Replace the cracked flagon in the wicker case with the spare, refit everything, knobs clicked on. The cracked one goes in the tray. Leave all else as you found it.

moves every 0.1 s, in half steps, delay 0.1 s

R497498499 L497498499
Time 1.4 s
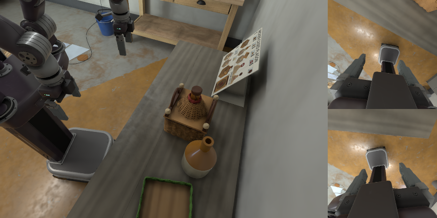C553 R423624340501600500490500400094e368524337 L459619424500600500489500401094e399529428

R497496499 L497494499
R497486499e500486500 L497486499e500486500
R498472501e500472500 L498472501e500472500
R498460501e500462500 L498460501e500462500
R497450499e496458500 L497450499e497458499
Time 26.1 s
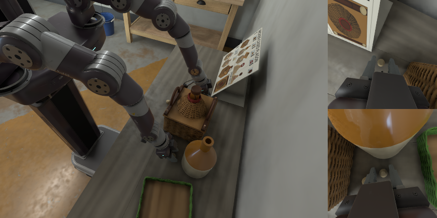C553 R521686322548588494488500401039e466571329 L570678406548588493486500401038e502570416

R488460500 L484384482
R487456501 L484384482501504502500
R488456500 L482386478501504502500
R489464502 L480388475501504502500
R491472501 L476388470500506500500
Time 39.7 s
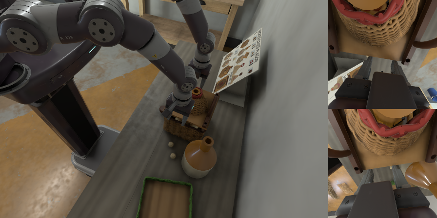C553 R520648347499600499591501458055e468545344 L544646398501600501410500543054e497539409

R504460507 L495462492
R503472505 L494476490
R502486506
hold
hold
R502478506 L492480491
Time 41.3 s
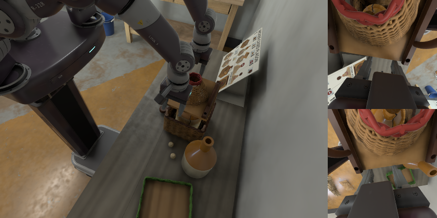C553 R512627342499600499591501458055e459522341 L536626393501600501410500543054e487519407

R454474479 L446476463
R453478478 L443480462
R450482477 L442484461
R449486475 L439488460
R449490475 L439492460
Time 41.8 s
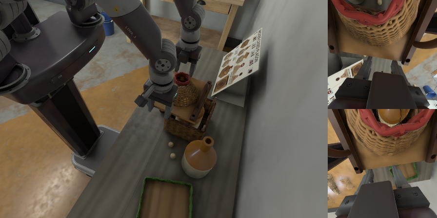C553 R499622335499600499591500458055e452512336 L523621386501600502410500543054e479512403

R447494476 L438496461
R450498477 L439498460
R459502483 L450502465
R473502491 L464504473
R487500499 L479502482
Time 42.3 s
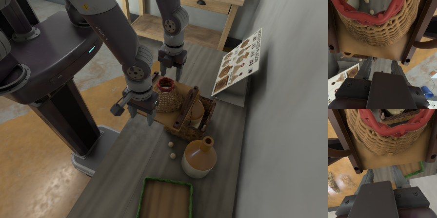C553 R486623328499600499591501458055e447508332 L509622379501600502410500543054e473509398

hold
hold
hold
hold
R492498503 L484498486
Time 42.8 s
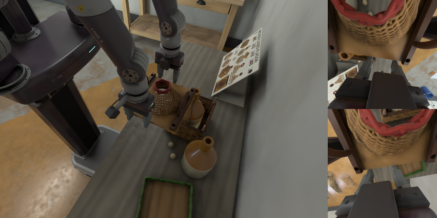C553 R485623327498600499591501458055e447507332 L508622378500600502410499543054e473509398

R481504496 L473504479
R472510489 L461510472
R465516486 L456518468
R465522486 L456524468
R469526489 L460526471496500500500
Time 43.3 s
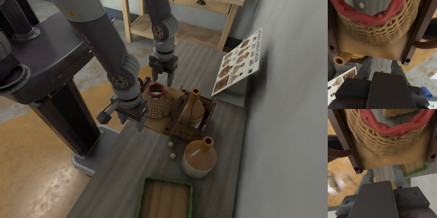C553 R476627322499600499591501458055e446508329 L500627373500600502410499543054e470510394

R473530491 L465528475
R477530493 L469530477
R481532496 L472532478
R483532496 L474532478
R485532498 L478532481
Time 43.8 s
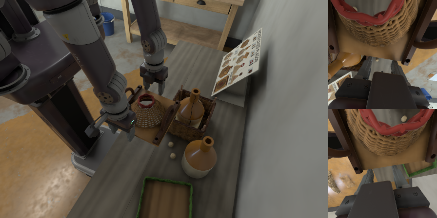C553 R470636319499600499591501458055e449513324 L493635370500600502410499543054e471515388

R486532500 L478532481
R488532500 L482532483
R491534501 L482534483
R494534502 L485534484
R494536502 L486534485
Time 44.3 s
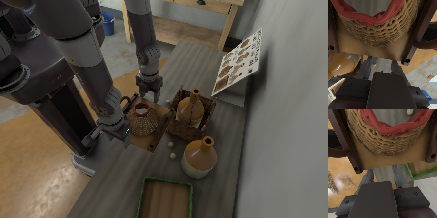C553 R466646316499600499591501458055e453520321 L489645368500600502410499543054e472523383

R495534503 L489534486
R496534505e525532491 L489534486e502518492
R496536505e518518498 L490534488e507532481
R496538505 L490536488
R496538505 L489536486
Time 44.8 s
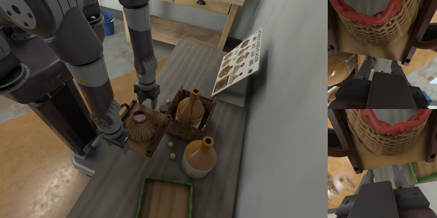C553 R464655315498600500591502459055e457530318 L487655367500600502409499542054e474532379

R496536505 L490534485
R496536505 L490534485
R498536504 L490534485
R499534503501498497500 L491534486
R501534502 L493534485
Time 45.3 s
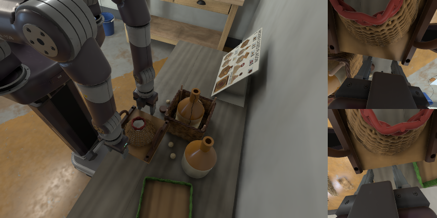C553 R462666315498600499591501459055e460540316 L486665366500600502409499543054e476541376

R499534503 L493534485
R499534503 L493532485
R499536503 L493534485
R499536503 L493534485
R499536503 L493534485
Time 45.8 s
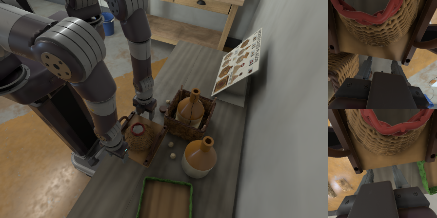C553 R461676314498600500591501459055e462550315 L484676365499600501409499542054e477551373

R501534502 L493534485
R502534503 L496534486
R502534503e515538490 L496532486
R502530503e519532493 L498528485
R502526503 L499524487
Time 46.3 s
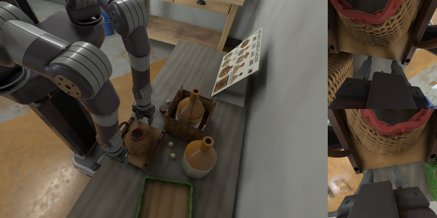C553 R460686313498600500591502460055e464560313 L482685365499600501409499542055e477560372

R503520505 L499520487499504498500
R506516506 L501516487
R506510506 L501510487
hold
hold
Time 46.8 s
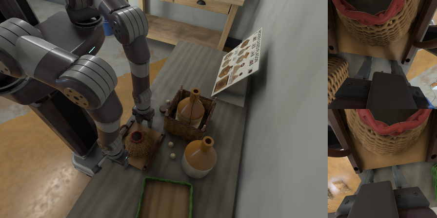C553 R460691313499600499591501460055e464564313 L482690365499600501409499542054e477564371

R503500498 L504500495
R499498491 L508498502
R500480493501502497500 L506488506
R506456501501506497500 L502476506
R520432516498512494500 L503476512
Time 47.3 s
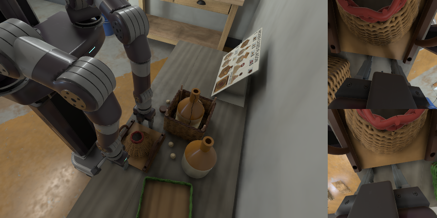C553 R460688312500600500591500459055e464559311 L483689365500600500410500543054e477562372

R530418526497516492500 L507480522
R539412532498518489500 L512482535
R543412534500518488500 L517480546e516482540
R548410538501518487500 L521476555500498500500
R551414539503520489500 L523474559
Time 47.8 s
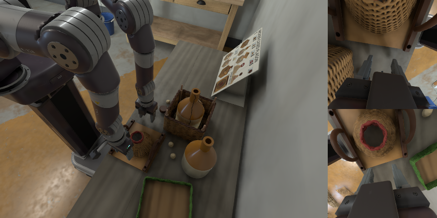C553 R470666319509600498583491446055e463537322 L487683373500600500410500543054e481556381

R554420544504522488500 L522476562500498500500
R559424545504522488500 L524476561e512478561
R565428551506522487500 L526474559
R570438555508524486500 L524474561
R577446558509526485500 L526474559
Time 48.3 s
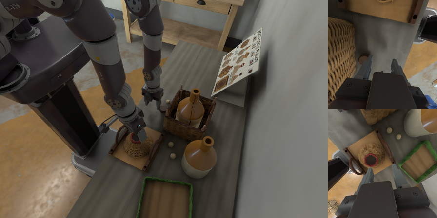C553 R488645332522598499567484428055e457521334 L494676391500600500409500542054e487550396

R579456561511526484500 L527476558
R581466565512524485500 L527478558
R582472566513520487500 L528478560
R581474569514520489500 L528478560
R583470571514520489500 L528480563
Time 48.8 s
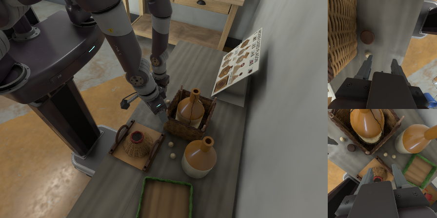C553 R508637346532595502550485415055e457520344 L501671406500600500409500542054e493545410

R580468568514520489500 L528484563
R579464566516522488500 L527488561
R578460564519524488500 L526490557
R573460560519524488508 L526492552
R559466548515520490500 L520496539
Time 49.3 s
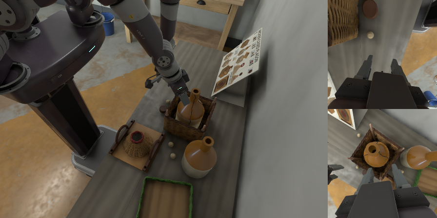C553 R532627365543590508528496404062e459524351 L509668424500600500409500542054e499542424

R543472534512516493500 L513498528
R521484518 L506496513
R505492504503502498500 L502496503
hold
hold
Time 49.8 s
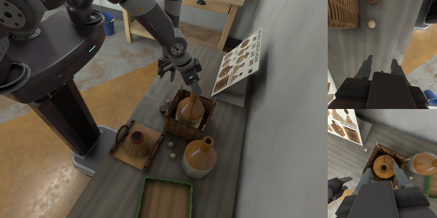C553 R538623370547588510520500402063e460526353 L511668428500600500409500542054e501542428

hold
hold
R506512501
R513526501
R510530501
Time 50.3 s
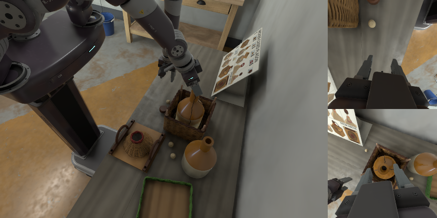C553 R539626370547588510521500402063e461529354 L511668428500600500409500542054e501542428

R504528500
R500526500
R497524499
R496524498
R497522499
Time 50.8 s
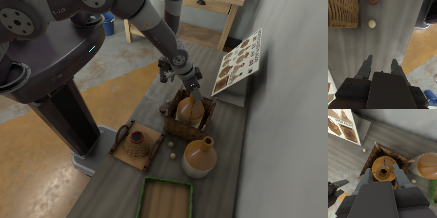C553 R540634370547588510521500402063e464535354 L511668427500600500409500542054e501542428

R497514499
hold
hold
R496498498500502500460
R496498498500502500460
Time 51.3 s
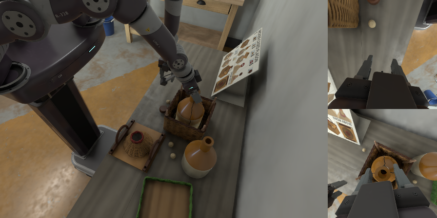C553 R540636370547588510520501402045e464536354 L511668427500600500409500542054e501542428

R497498499500500500460
R497498499500500500490
R497498499500500500490
R497498499502500499490
hold
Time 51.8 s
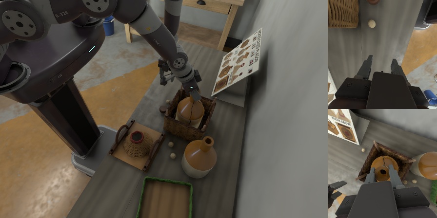C553 R540636370547588509520500402038e464536354 L511668428500600500409500542054e501542428

hold
hold
hold
R497474499
R497450499
R502426499
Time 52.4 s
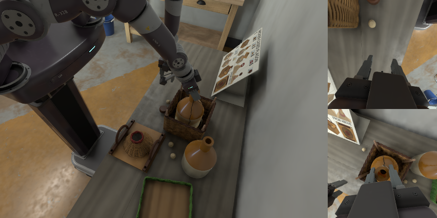C553 R540633370546588510520500402038e463534354 L511668427500600500409500542054e501542428

R497410499
R494402499
R496396493
R495392484502502499500
R495384473502506499500
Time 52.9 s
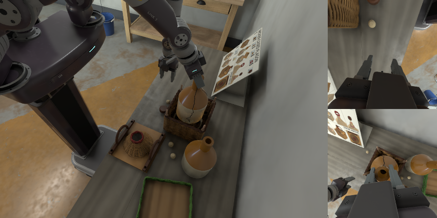C553 R539610368546588509519500402038e456519352 L511668428500600500409500542054e501542428

R490384461499508498500
R485388450499508498500
R482396438501510497500
R479406426501514497500
R476418413501518497500
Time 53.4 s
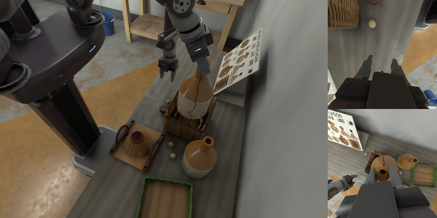C553 R536585354547588505510500401038e445504344 L511668427500600500409500542054e501542428

R474432406499518498500
R472446399502520499500
R471456393501522497500
R468468390501524497500
R468480390499524498500
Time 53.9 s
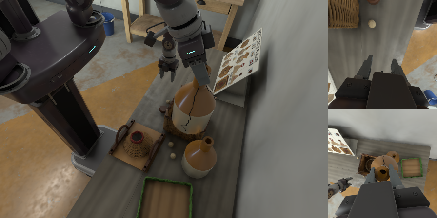C553 R529575328546588497492501400037e437497335 L511668427500600500409500542054e501542428

R469496392499524498500
R469512394499522498500
R469528399500522500500
R471542405500522500500
R472556414500520500500
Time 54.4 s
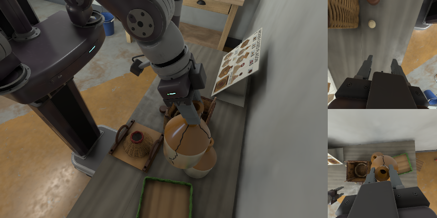C553 R521585298545588486470500405037e436498325 L511668427500600500409500542054e501542428

R474562424500518500500
R475574431500516500500
R479576437502514499500
R480582442502512499500
R481582443500512500500
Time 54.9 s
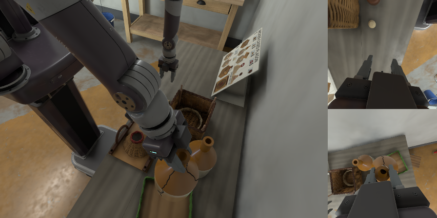C553 R516608280543588480458500409037e443508315 L511668427500600500409500542054e501542428

R480584446500512500500
R482580450502512499500
R486568459500510500500
R489554471500506500500
R493540485
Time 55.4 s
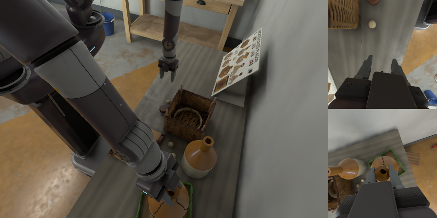C553 R513629269540589477450500413037e450522305 L511668427500600500409500542054e501542428

R494534499
R498528501
R498524501
R498510501
hold
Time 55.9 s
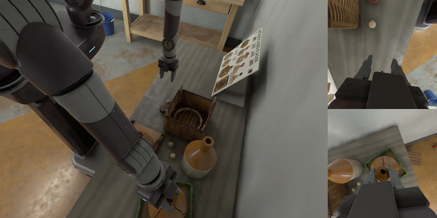C553 R513636269541588477450500413037e453529303 L511668427500600500409500542054e501542428

hold
hold
R499502503502500499525
hold
hold
R497500502501500502500
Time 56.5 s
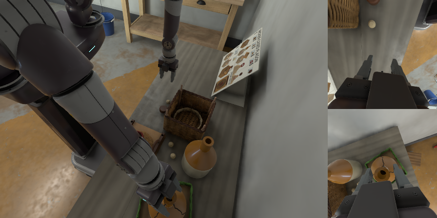C553 R513637269541588477450500413062e453530303 L511668427500600500409500542054e501542428

R496496500
R494480499
R496460498
R497444499
R500436504
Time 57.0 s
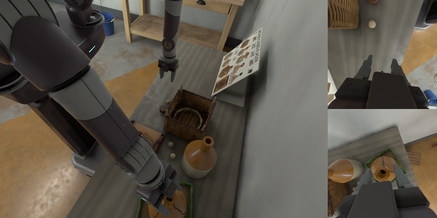C553 R512632269541588477450500413062e451524304 L511668427500600500409500542054e501542428

R513444525499494498500
R532458546499488498500
R547474567500484500500
R555490579500480500500
R556504585500480500500
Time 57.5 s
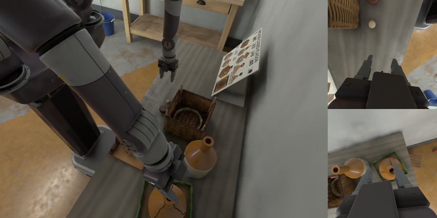C553 R520621280543588480458500409062e452520312 L511668427500600500409500542054e501542428

R557508587500480500500
R554512586502480499500
R554512586501480497500
R555512584501482497500
R552512578502482499500
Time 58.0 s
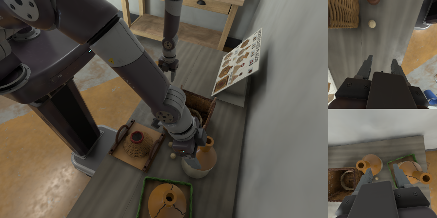C553 R536624302546588488475500403062e459527322 L511668427500600500409500542054e501542428

R542510566502486499500
R530506547499490498500
R513504525499494498500
hold
R497498499
